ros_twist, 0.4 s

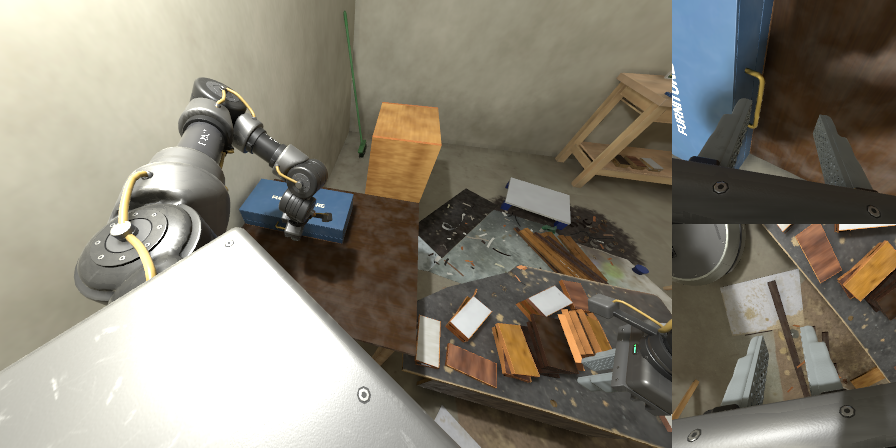R 452 -232 293, 0 -1 -100, 100 0 0, 29. L 358 475 167, 14 36 -92, -83 -47 -31, 54. Head 44 50. Camera 106 53 759, 46 45 -77, 69 -72 0

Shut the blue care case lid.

right_twist: {linear: {x: 0.000, y: 0.000, z: 0.000}, angular: {x: 0.00, y: 0.00, z: 0.00}}
right_gripper: {position: 0.029}
left_twist: {linear: {x: -0.005, y: -0.100, z: 0.058}, angular: {x: -0.24, y: 0.05, z: -0.08}}
left_gripper: {position: 0.061}
head: {pan: 0.00, tilt: 0.00}
